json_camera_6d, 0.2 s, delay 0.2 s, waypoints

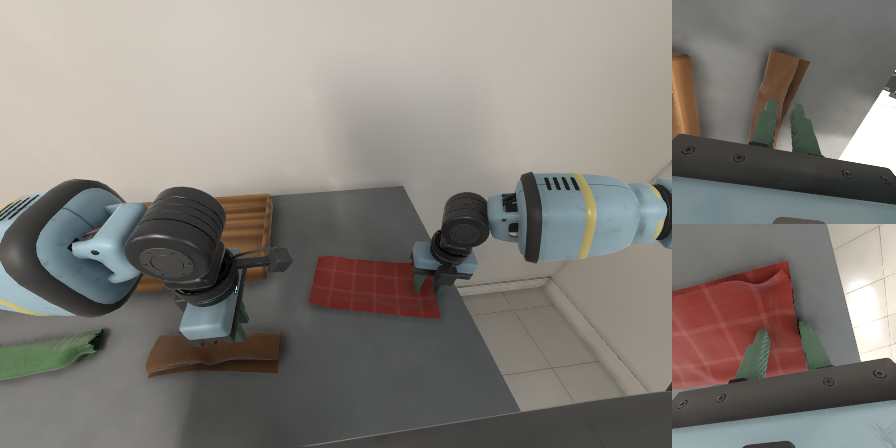R 205 140 565, -4 71 70, 99 10 -4, 36. L -150 158 392, 0 71 70, 11 70 -71, 18. Base. Head -7 45. Camera 510, 0 -71 -70
{"right": {"position": [0.205, 0.140, 0.565], "rotation": [0.100, -0.699, 0.708, 0.994, 0.102, -0.040], "gripper": 0.036}, "left": {"position": [-0.150, 0.158, 0.392], "rotation": [0.994, -0.077, 0.078, 0.110, 0.696, -0.710], "gripper": 0.018}, "base": [0.000, 0.000, 0.000], "head": [-0.120, 0.779]}

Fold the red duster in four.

{"right": {"position": [0.203, 0.143, 0.568], "rotation": [0.097, -0.698, 0.709, 0.994, 0.107, -0.031], "gripper": 0.027}, "left": {"position": [-0.151, 0.158, 0.393], "rotation": [0.994, -0.077, 0.078, 0.110, 0.695, -0.710], "gripper": 0.018}, "base": [0.000, 0.000, 0.000], "head": [-0.118, 0.779]}
